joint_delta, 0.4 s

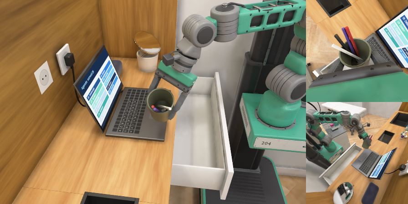R joints 62 -19 41 76 1 57 -40, 299 -464 1041, 19 -37 -91, -42 -86 27, 82. Torso joints 427. Camera 897 -400 1522, -79 -11 -61, -14 99 -1

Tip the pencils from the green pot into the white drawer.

R497390502632638551313490
